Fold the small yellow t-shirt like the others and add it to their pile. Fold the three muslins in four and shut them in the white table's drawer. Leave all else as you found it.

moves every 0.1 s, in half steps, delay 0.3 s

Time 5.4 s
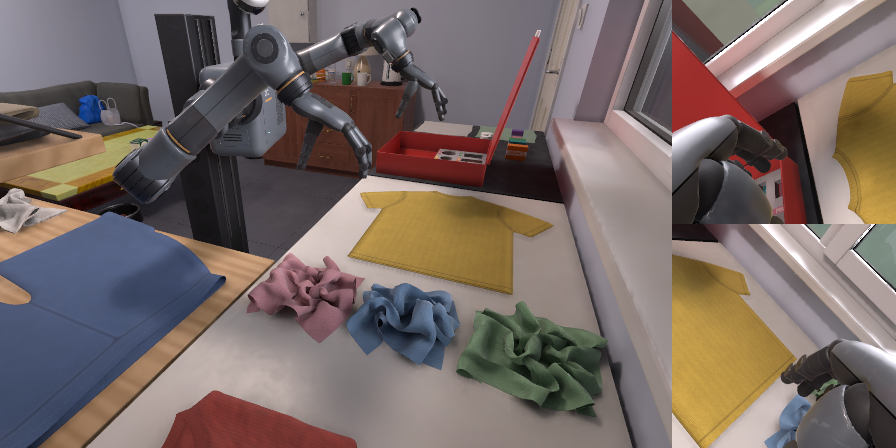C528 R504554411500600499599500486096t517487622i529606624m506607625r482607621e411563419 L567551511501600501401501515096t517513622i529394623m506393625r482393621e523506603

hold
R496498489500508500500
R491494470500522500500
R487490459500530500500
R488488456500532500500
R488490456500532500500
R486490457498532501500
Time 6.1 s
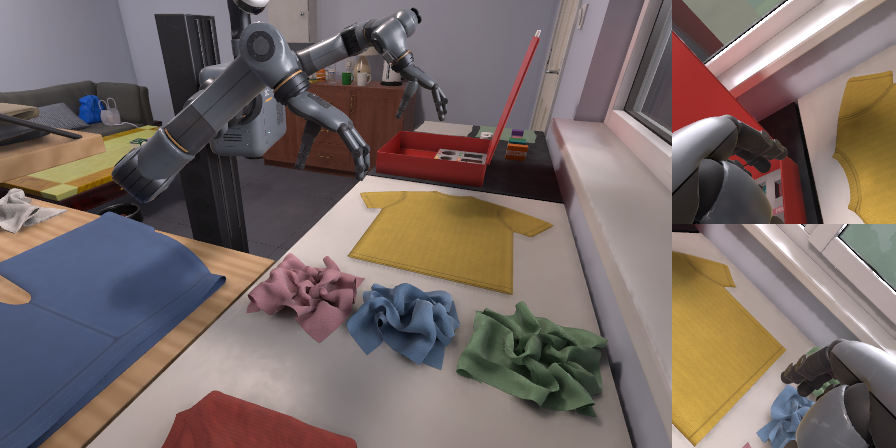C528 R503553405500600500596500472096t517487622i529606624m506607625r482607621e410562419 L567551511501600501401501515096t517513622i529394623m506393625r482393621e523506603

R486490457498532501500
R488490456500530500500
R488490456500530500500
R488490456498532501500
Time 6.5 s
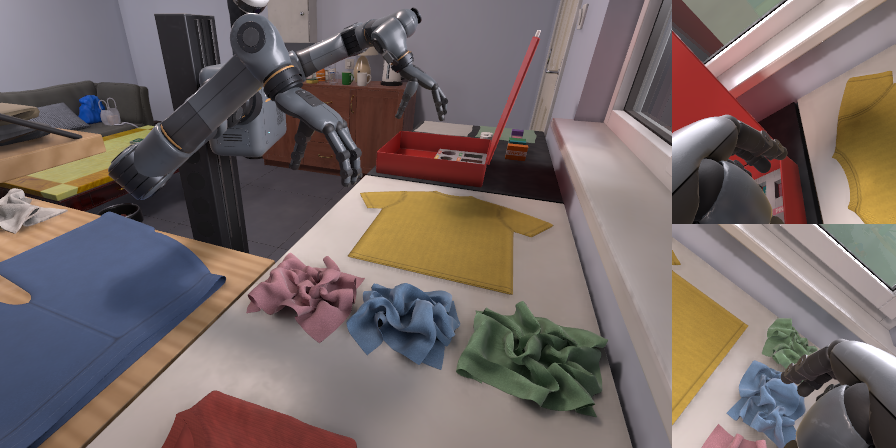C528 R500550396500600500586500449096t517487622i529606624m506607625r482607621e409560419 L567551511501600501401501515096t517513622i529394623m506393625r482393621e523506603

R488490456498532501500
R486492457500532500500
R486492457500532500500e500480496
R488490456498532501500e501478495
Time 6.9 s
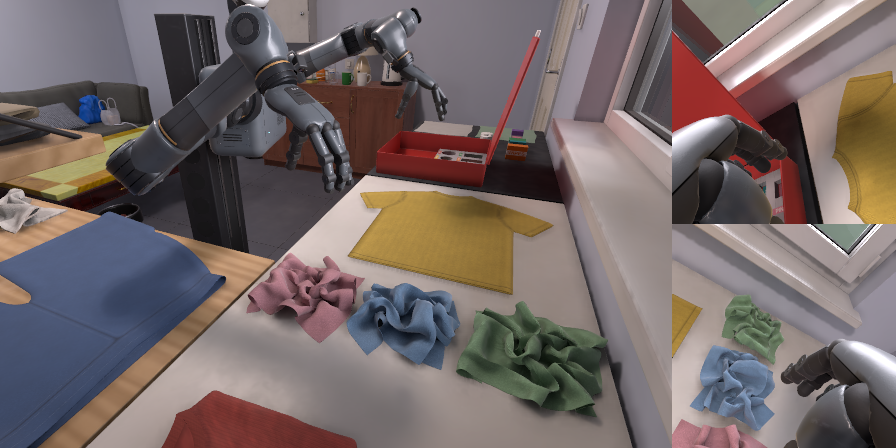C528 R497548386500600500572500430096t517487622i529606624m506607625r482607621e410557418 L567551511501600501401501515096t517513622i529394623m506393625r482393621e523506603

R488490456498530501500e501478495
R488490456500530500500
R486490457500532500500
R486490457497532499500
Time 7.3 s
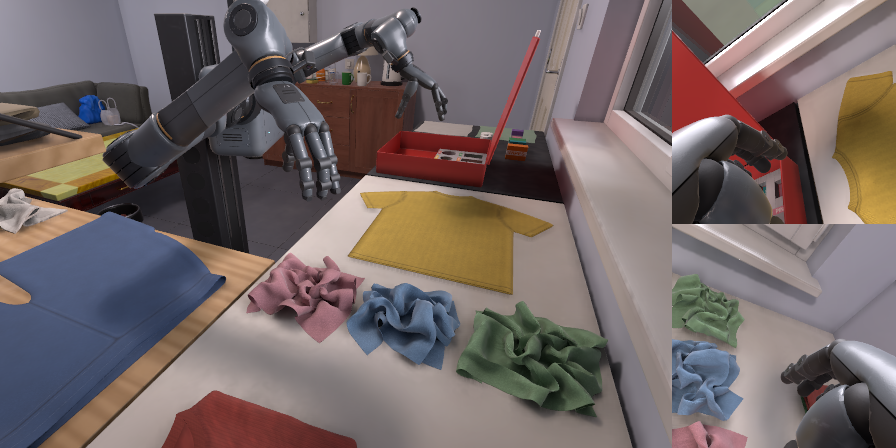C528 R494546376500600500553500415096t517487622i529606623m506607625r482607621e410553416 L567551511501600501401501515096t517513622i529394623m506393625r482393621e523506603

R488488456497532499500
R488490456500532500500
R490492468500522500500
hold
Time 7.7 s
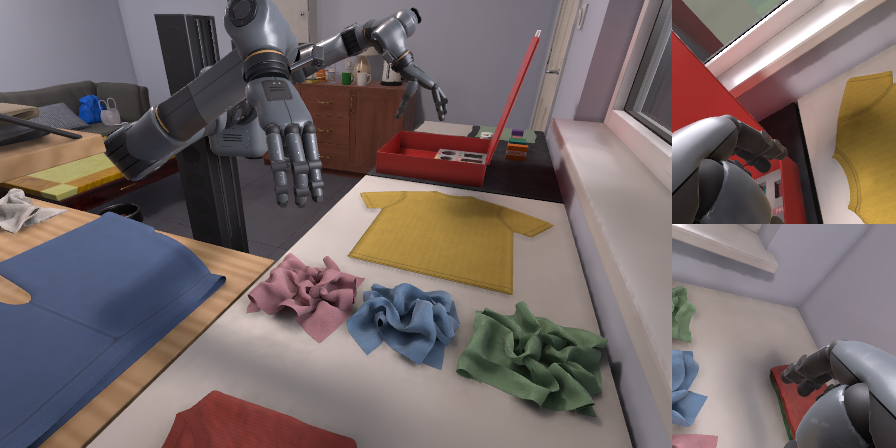C528 R491544367500600500530500405096t517487622i529606623m506607625r482607621e412548415 L567551511501600501401501515096t517513622i529394623m506393625r482393621e523506603

R499500498498502501500
hold
hold
R497498490500506500500
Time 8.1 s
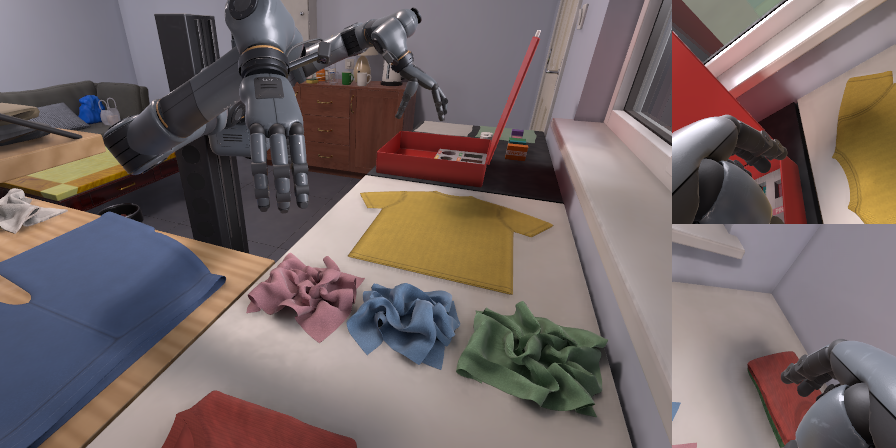C528 R490543362500600500520500402096t517487622i529606623m506607625r482607621e414546414 L567551511501600501401501515096t517513622i529394623m506393625r482393621e523506603

R492494475500518500500
R490490464500526500500
R490490460500528500500
R488490461498526501500
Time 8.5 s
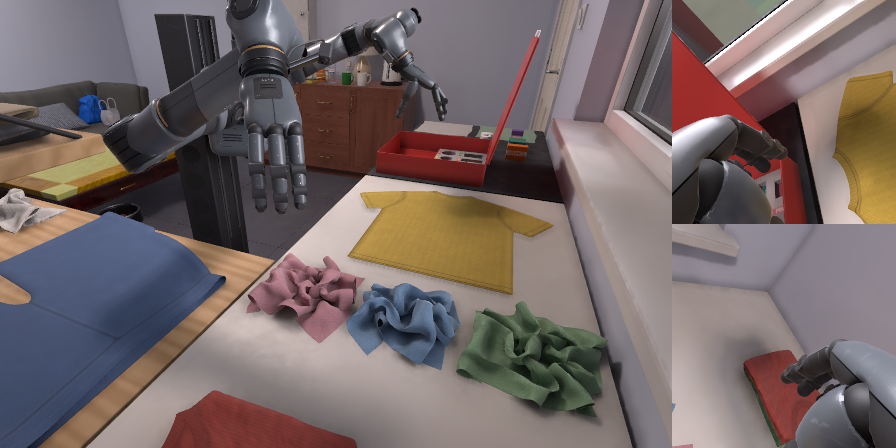C528 R489542360500600500514500401096t517487622i529606623m506607625r482607621e415545414 L567551511501600501401501515096t517513622i529394623m506393625r482393621e523506603

R488490461498526501500
R488490461500528500500e517468497
R489492462500528500500e513464499
R489492462498526501500
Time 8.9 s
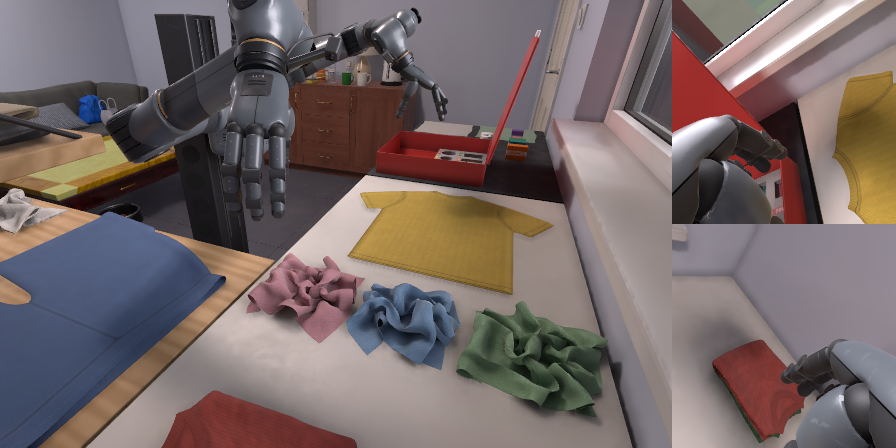C528 R486540351500600500493500400096t517487622i529606623m506607625r482607621e418539413 L567551511501600501401501515096t517513622i529394623m506393625r482393621e523506603

R488492461498526501500
R491492470497520499500
R497496488
hold
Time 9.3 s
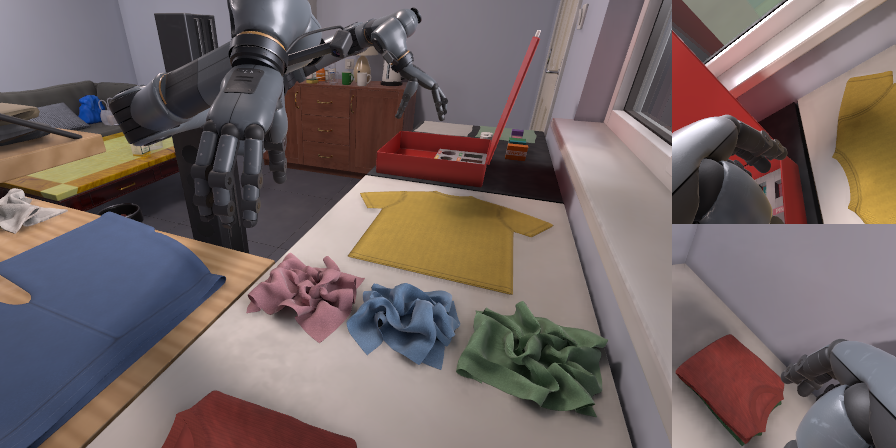C528 R484538342499600501473500404096t517487622i529606623m506607625r482607621e423531412 L567551511501600501401501515096t517513622i529394623m506393625r482393621e523506603

R499500503500500500500
hold
R503500501 L499500503
R505498501 L500500504 B500500498
R507498503500498500500 L501500506 B500500495
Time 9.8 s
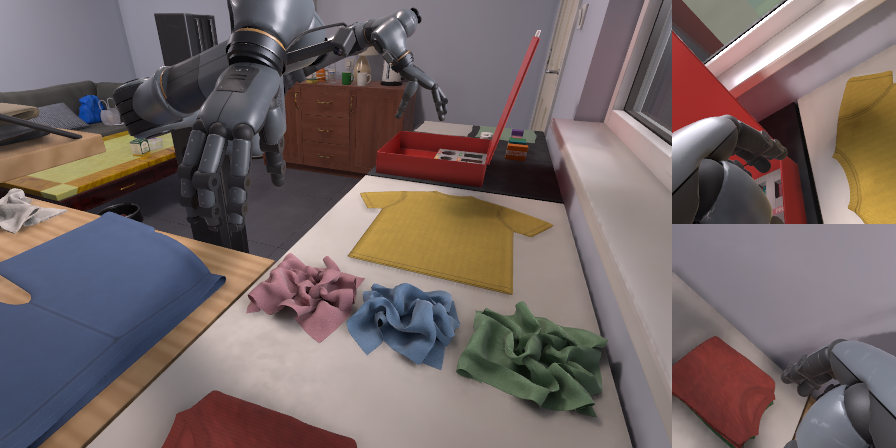C528 R484538341500600500469500405096t517487622i529606623m506607625r482607621e424530413 L567551511501600501401501515096t517513622i529394623m506393625r482393621e523506603

R508498502 L501498506500498500500 B500500492
R511500503500498500500 L501498506 B500500490
R515500505500498500500 L502500511500498500500 B500500488
R523500507500496500500 L503500517500496500500 B500500486
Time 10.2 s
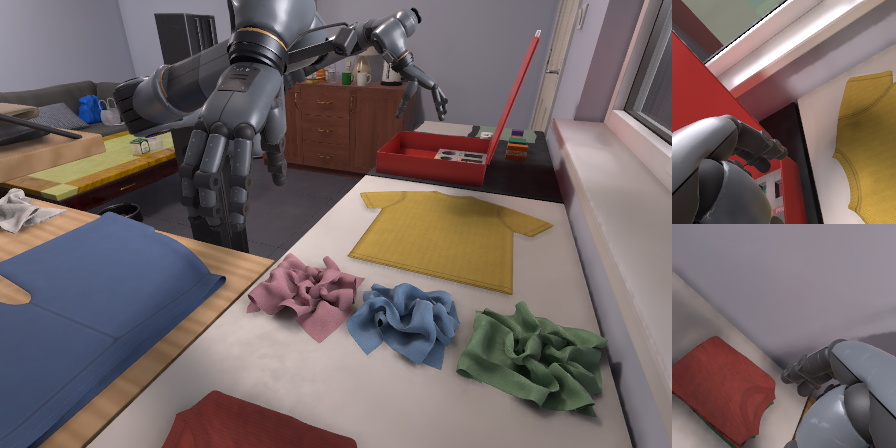C528 R483538341500600500469500405096t517487622i529606623m506607625r482607621e423529413 L567551511501600500401501515096t517513622i529394623m506393625r482393621e524506602

R531500509500496500500 L504500523500494500500 B500500484
R536500509500496500500 L507500526500494500500 B500500483
R539500511500494500500 L506500529500494500500 B500500482
R545498513499492498500 L506500534500494500500 B500500481
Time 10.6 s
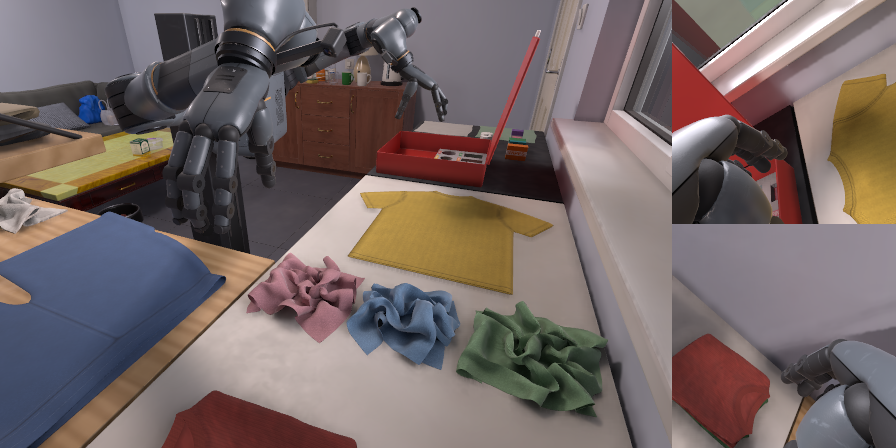C528 R480538340499600500467500406096t517487622i529606623m506607625r482607621e419526413 L566551509501600500401501516096t517513622i529394623m506393625r482393621e526506601

R549498515501492497500 L508500537500494500500 B500500479
R551498516502492499500 L508500537500492500500 B500500478
R553498515500492500500 L508500537500492500500 B500500477
R558498514499492498500 L509500541501492502500 B500500477
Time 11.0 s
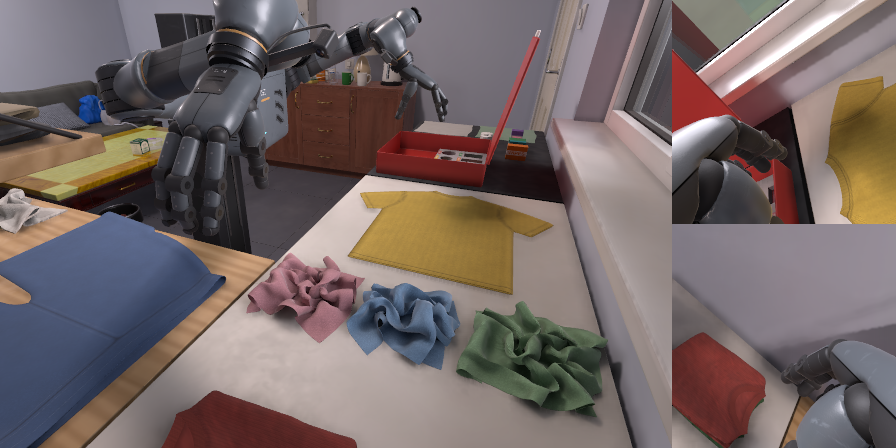C528 R478538339500600500466500406096t517487622i529606623m506607625r482607621e416520414 L566551507501600500402501517096t517513622i529394623m506393625r482393621e528506601

R561498517499492498500e536460513 L510500543501490502500 B500500477
R562496518500492500500 L510500543500490500500 B500500477
R564500517500490500500 L511498545502492499500 B500500477
R563496516499490498500 L511498545502492499500 B500500477
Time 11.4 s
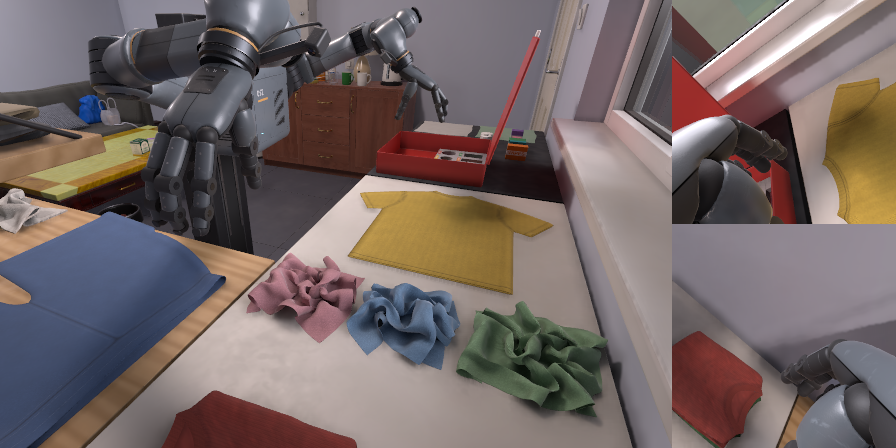C528 R476538339500600500465500406096t517487622i529606623m506607625r482607621e414510418 L566551506500600500402500518096t517513622i529394623m506393625r482393621e531506600

R561498517500492500500 L510500543500490500500 B500500478
R561498517500492500500 L508500544500490500500 B500500478
R561498517499490498500 L510500543500492500500 B500500479
R559498516499490498500 L509500541500492500500 B500500480
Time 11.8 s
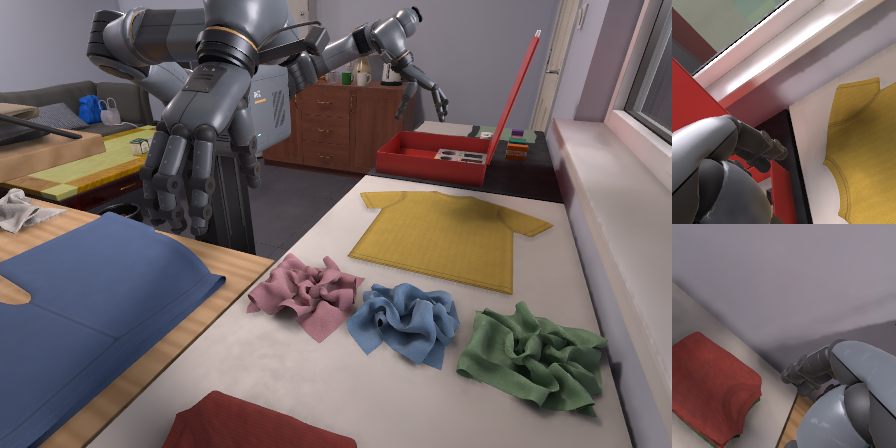C528 R476538339500600500465500406096t517487622i529606623m506607625r482607621e415503421 L566551506501600501402501518096t517513622i529394623m506393625r482393621e533506600

R556498515500492500500 L509500539500492500500 B500500482
R555498514500492500500 L508500537501492502500 B500500484
R552500513500492500500 L508500537501492502500 B500500486
R547500512499494498500 L508500533500494500500 B500500487
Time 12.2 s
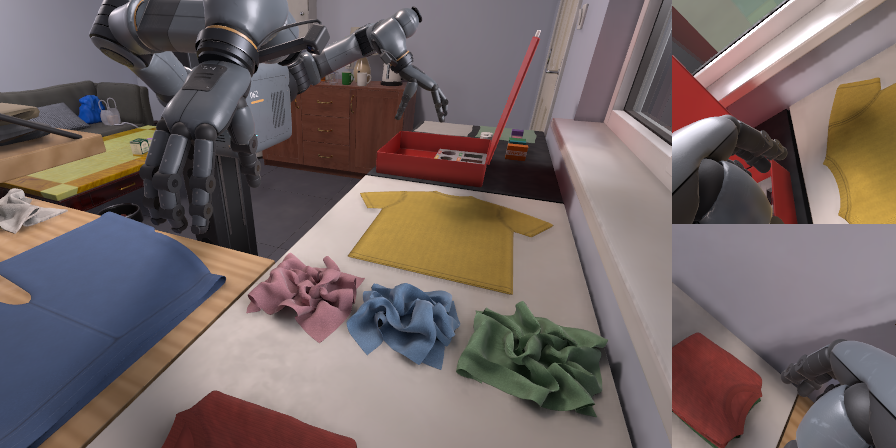C528 R477538339500600500466500406096t517487622i529606623m506607625r482607621e418499424 L566551507501600500402501518096t517513622i529394623m506393625r482393621e535507601

R539498511499496498500 L506498529500494500500 B500500489
R534498510500496500500 L506498525 B500500491
R530498507498496501500 L505500520502496499500 B500500494
R526500508500496500500 L503502517500496500500 B500500496
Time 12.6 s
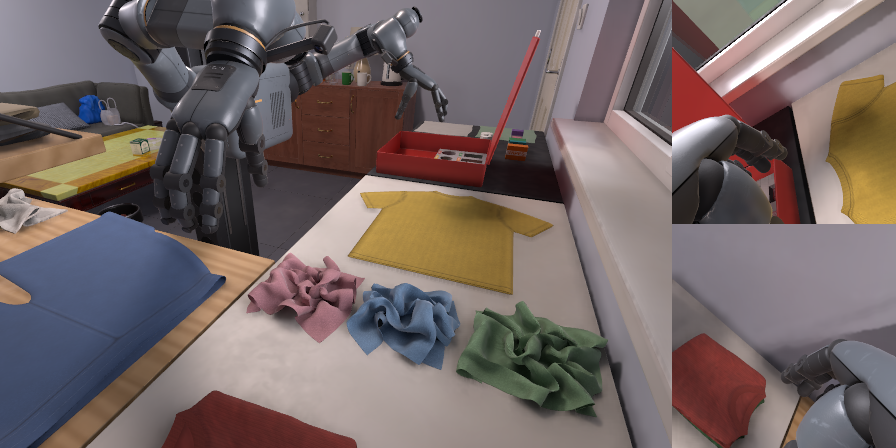C528 R480538340500600500467500406096t517487622i529606623m506607625r482607621e421498426 L566551508501600500401501517096t517513622i529394623m506393625r482393621e536507602

R520500506500496500500 L504500514500496500500
R514500503 L502498511
R509500504 L500500507
R507500503500498500500 L501500506
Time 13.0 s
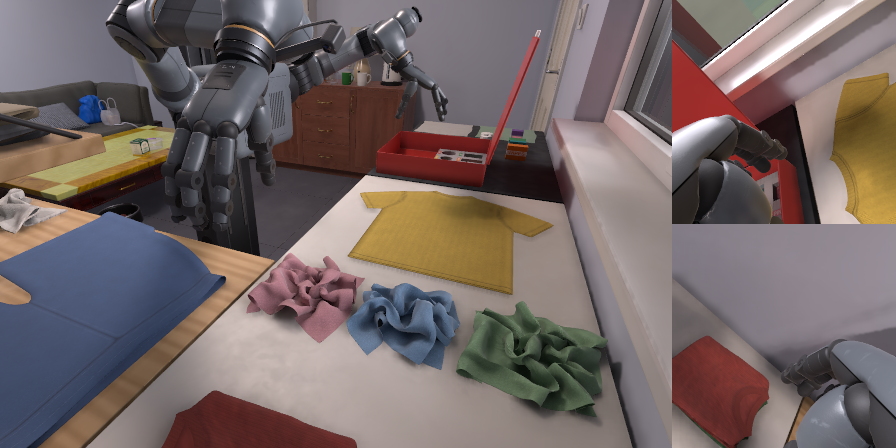C528 R482538340500600500468500405096t517487622i529606623m506607625r482607621e423498427 L567551510501600500401501515096t517513622i529394623m506393625r482393621e535508604

hold
hold
hold
hold
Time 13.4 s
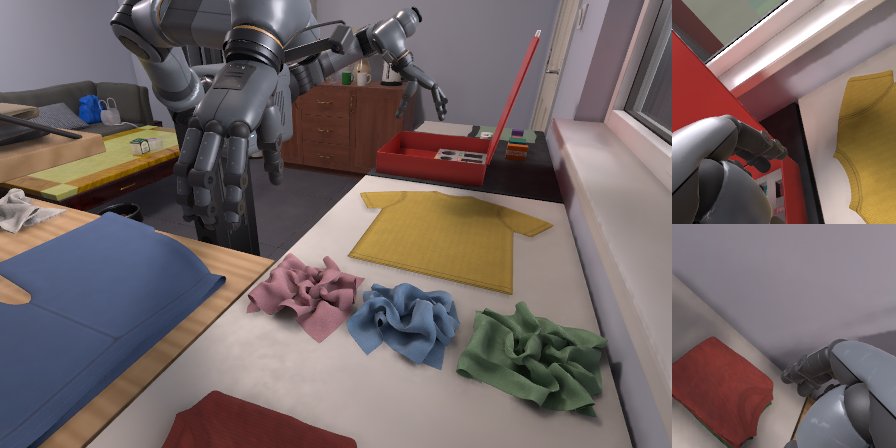C528 R484538341499600500469500405096t517487622i529606623m506607625r482607621e424498427 L567551512501600501401501515096t517513622i529394623m506393625r482393621e535508605

R496498500
R487494498501496502500
R476490496501494502500
R465486493503492501500e472492500
R455486492504488502500e465492500
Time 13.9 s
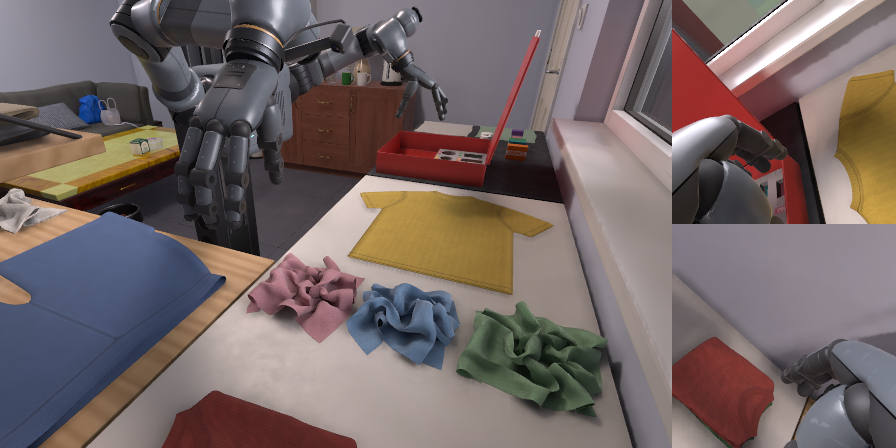C528 R483537341499600500471500404096t517487622i529606623m506607625r482607621e423498427 L567551512501600501401501515096t517513622i529394623m506393625r482393621e535508605

R446490493505484504500e455494499
R440496494508482505500e445500498
R438504498511478503500e440506497
R440516501513474502500e437512496 L499500498
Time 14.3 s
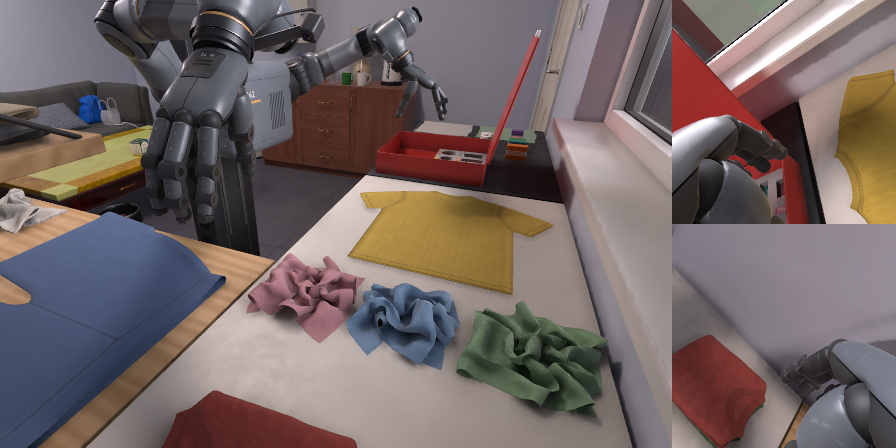C528 R474535339497600503479502402096t517487622i529606623m506607625r482607621e415496427 L567551512501600501401501515096t517513622i529394623m506393625r482393621e535508605

R448530506513470502500e436520494
R459544513514464501500e439528492
R476558522516458500500e444538489 L501500502
R495570531518452499500e451548488
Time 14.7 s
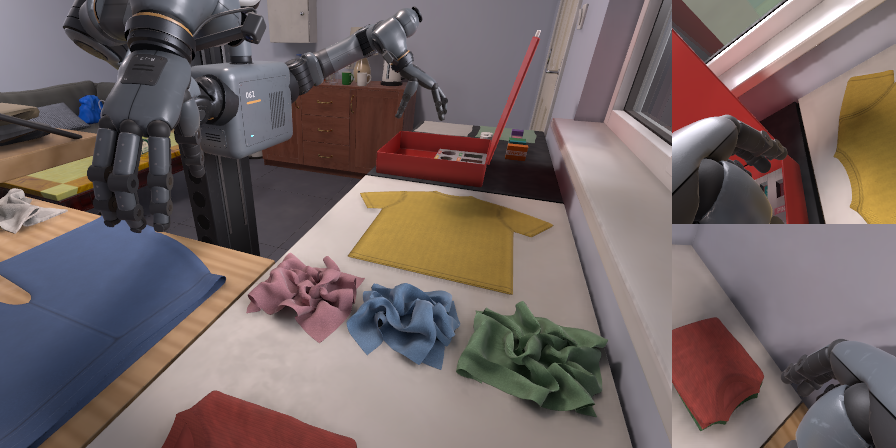C528 R461538340494599510499510400096t517487622i529606623m506607625r482607621e401499426 L567551512501600501401501515096t517513622i529394623m506393625r482393621e535507605

R518578541517446497500e461558482
R540580551515442493500e470562481
R561580563514436492500e484566477
R582572579510432489500e494566478
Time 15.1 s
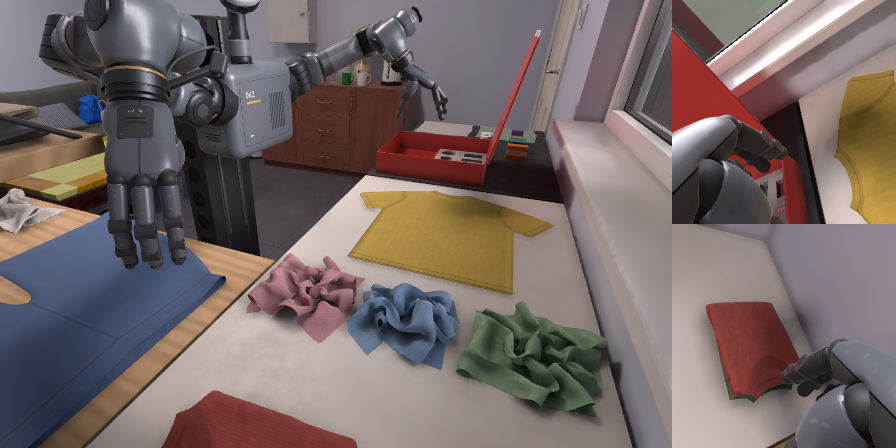C528 R459552346490598519535521409096t517487622i529606623m506607625r482607621e390510423 L567551512501600501401501515096t517513622i529394623m506393625r482393621e535508605

R607566597506424487500e510570473
R611554603503428486500e522564475
R614536609502430485500e535556477
R611524615500430484500e539552479
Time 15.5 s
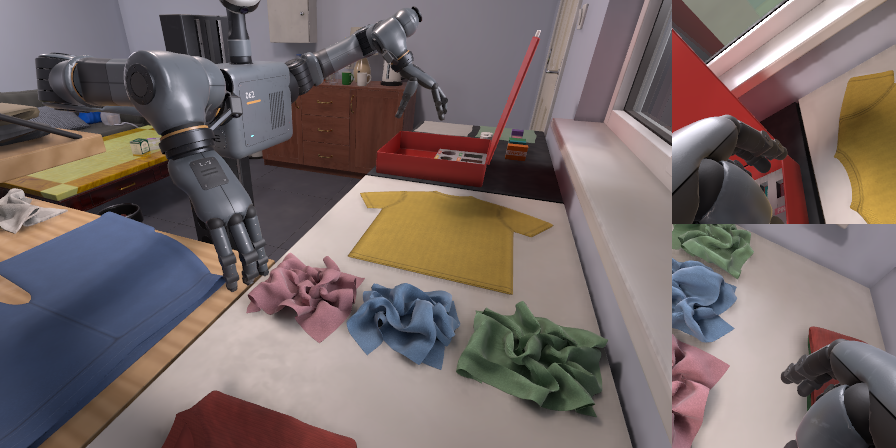C528 R475568363486597520576523439096t517487622i529606623m506607625r482607621e389524418 L567551512501600501401501515096t517513622i529394623m506393625r482393621e535508605

R603512617495434484500e547542481
R593504616492438484500e543534486
R578498607492446484500e544526488
R565492596493452485500e539512491
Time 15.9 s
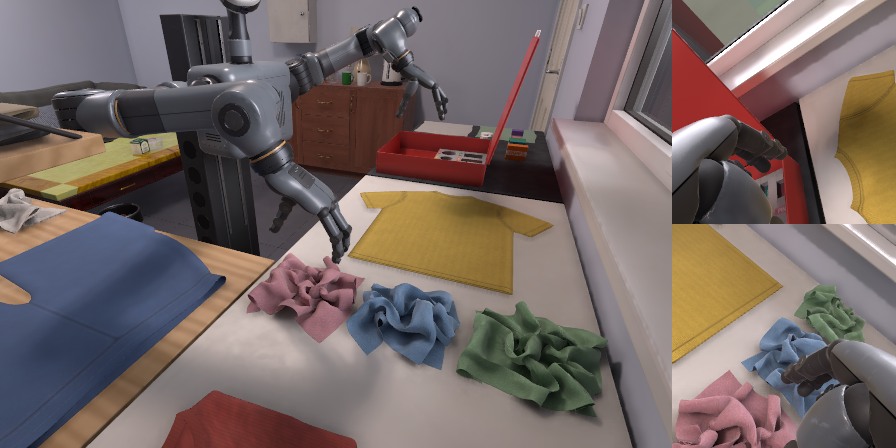C528 R500575387489599511598513487096t517487622i529606623m506607625r482607621e398535413 L567551512501600501401501515096t517513622i529394623m506393625r482393621e535508605

R551494584494460487500e534514494 L497502499
R540492567496468489500e530512496
R528494551496476493500e521506497
R514496531498486497500e511502498
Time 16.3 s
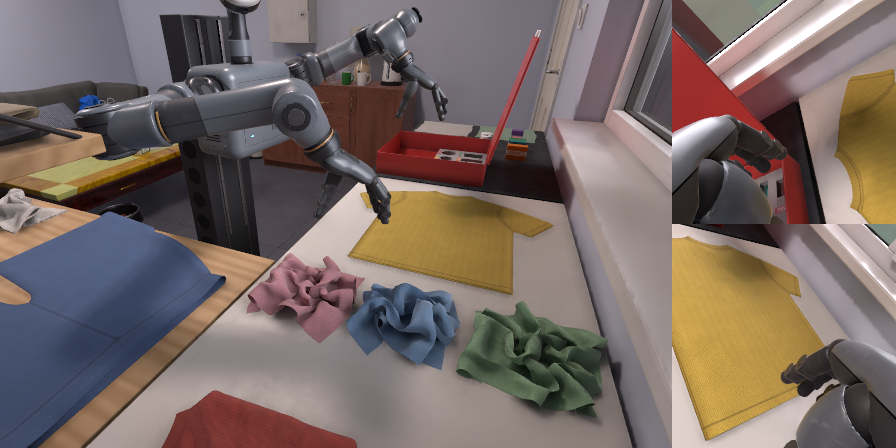C528 R515574408496600502597503524096t517487622i529606623m506607625r482607621e407540411 L567551512501600501401501515096t517513622i529394623m506393625r482393621e535508605

R507498515501494497500e504502500
R502498503
hold
R500500500 L501500502
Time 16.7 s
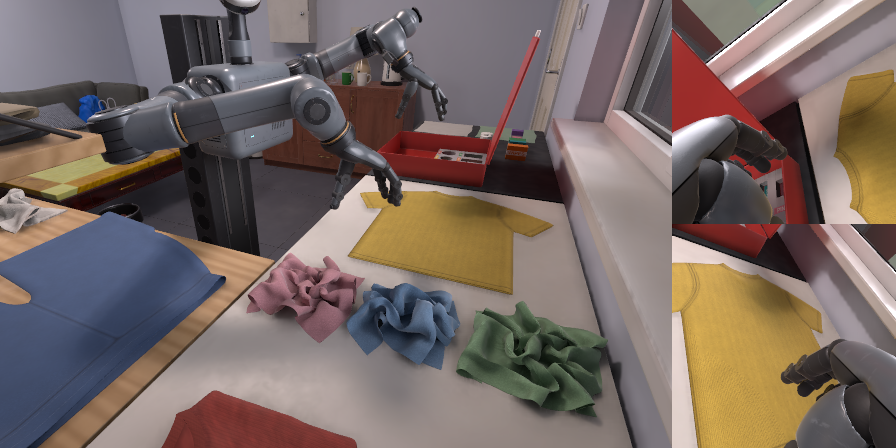C528 R520573416500600500593500536096t517487622i529606623m506607625r482607621e410541410 L567551512501600501401501515096t517513622i529394623m506393625r482393621e535507605

Rt500501500i500499500m500499500r500499500 L501500502t500499500i500501500m500501500r500501500
R500502500t500504501i500498501r500497500 L492508498500504500500t500496501i500502501r500503500
R500508500t500499500i500498501 L480520494500508500500t500501500i500502501
R501512502t500503501i500496501m500495500r500496500 L475526489500510500500t500497501i500504501m500505500r500504500
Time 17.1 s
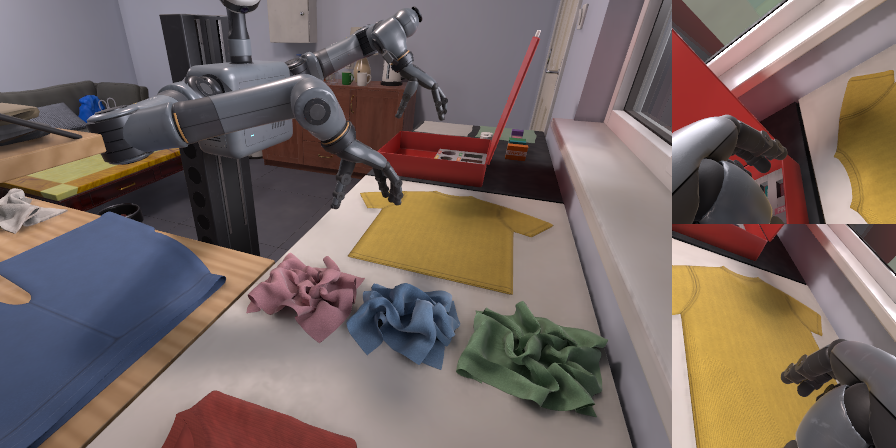C528 R520573416500600500593500536096t517488622i529605624m506607625r482607621e410541410 L567551512501600501401501515096t517512622i529395624m506393625r482393621e535507605

R499512503t500505501m500499500r500499500 L474526488500510500500t500495501m500501500r500501500
R499510503t500506501i500496500m500495500r500495500 L472528489498510501500t500494501i500504500m500505500r500505500
R501510502t500504501i500502499m500499500r500495500 L472528489498512501500t500496501i500498499m500501500r501506500
R501510502t500513502i500498500m500496500r500495500 L475526489500512500500t500487502i500502500m500504500
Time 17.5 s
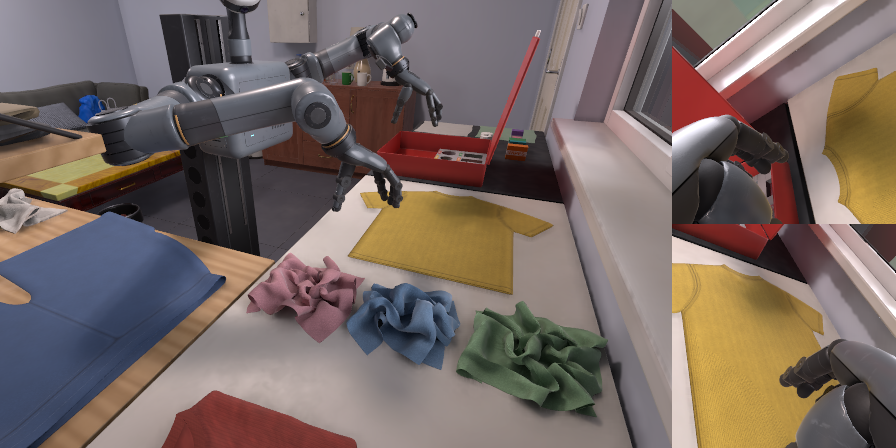C528 R520575416500600500593500536093t517491623i528599626m506604625r482602621e410541410 L562556510501600501402501521093t517509623i528401626m506397625r482397621e535509605

R501512502t500504500i500504498m500497500r500498500 L475526489500512500500t500496500i500496498m500503500r500502500
R501512502t500502499i500499498m500495500r500495500 L473528490501510502500t500498499i500501498m500505500r500505500
R499510503t500499499i500498498m500494500 L472528489501510502500t500501499i500502498m500505500
R498510501t500503500m500495500r500495500 L472526489500512500500t500497500m500505500r500505500
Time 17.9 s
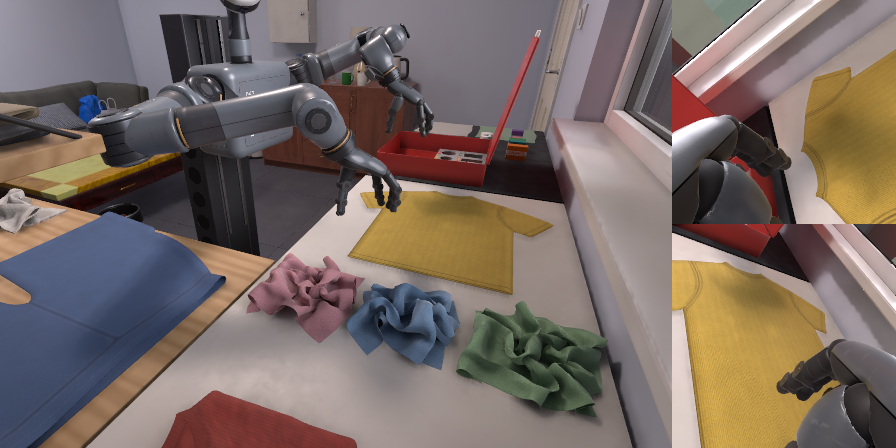C528 R520578417500600500593500536078t517502625i528593627m506600625r483597621e410542410 L556563507501600500405501530078t517498625i528407627m506400625r483403621e536510604

R500512500t500505500i500501499m500495500r500495500 L475526489500512500500t500495500i500499499m500505500r500505500
R501512502i500498499m500495500r500495500 L473528490498510501500i500502499m500505500r500505500
R501512502t500504500i500497500m500495500r500495500 L472528489498510501500t500496500i500503500m500505500r500505500
R501510502t500504500i500496500m500495500r500495500 L474526488500512500500t500496500i500504500m500505500r500505500
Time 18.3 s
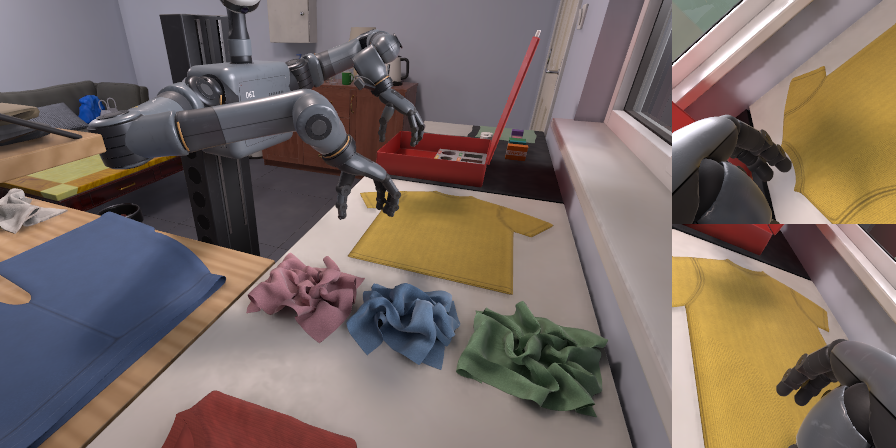C528 R520580417500600500593500536073t517502624i528591625m506594625r483591621e410543410 L550569505501600501408500538074t517497624i528409625m506406625r483409621e537512603

R499510503t500504500i500495500m500495500r500495500 L475526489500512500500t500496500i500505500m500505500r500505500
R499512503t500504500m500495500r500495500 L473528490500510500500t500496500m500505500r500505500
R502510503t500504500i500496500m500495500r500495500 L472528489500510500500t500496500i500504500m500505500r500504500
R502510503t500504500i500495500m500495500r500495500 L474526488498512501500t500496500i500505500m500505500r500504500
